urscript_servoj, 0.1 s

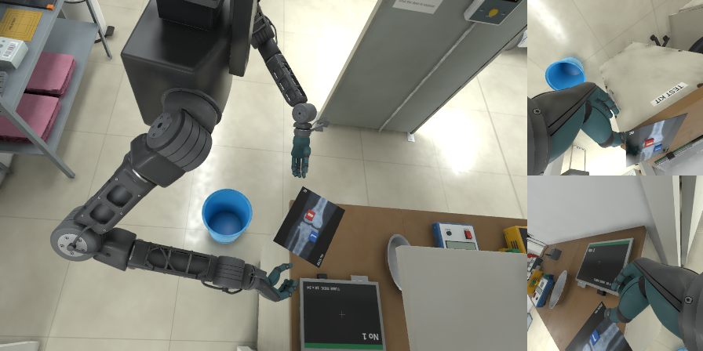R joints -50 33 25 126 45 -32 98, 384 -395 970, 66 65 -38, 43 -74 -52, 39, tips 14 20 124, 21 74 125, 4 74 125, -12 75 122. L joints 9 37 -51 103 64 -40 131, 396 6 866, 21 -97 -9, -1 -9 100, 39, tips 15 -20 124, 21 -74 126, 4 -74 125, -12 -75 122. Torso joints 632. Base. Camera 188 -551 1910, 5 43 -90, 97 19 15
servoj([-0.8704, 0.5768, 0.4335, 2.2056, 0.7824, -0.5521, 1.7064]) # right
rq_move(151) # right
set_thumb([0.014, 0.020, 0.124]) # right
set_index([0.021, 0.074, 0.125]) # right
set_middle([0.004, 0.074, 0.125]) # right
set_ring([-0.012, 0.075, 0.122]) # right
servoj([0.1519, 0.6505, -0.8827, 1.7893, 1.1142, -0.6966, 2.2808]) # left
rq_move(153) # left
set_thumb([0.015, -0.020, 0.124]) # left
set_index([0.021, -0.074, 0.126]) # left
set_middle([0.004, -0.074, 0.125]) # left
set_ring([-0.012, -0.075, 0.122]) # left
set_torso([0.632])
set_base([0.000, 0.000, 0.0000])

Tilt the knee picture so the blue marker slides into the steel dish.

servoj([-0.8923, 0.4925, 0.4123, 2.1637, 0.8889, -0.6044, 1.8267]) # right
rq_move(150) # right
set_thumb([0.015, 0.019, 0.124]) # right
servoj([0.1517, 0.6511, -0.8819, 1.7916, 1.1127, -0.6975, 2.2835]) # left
rq_move(152) # left
set_torso([0.631])
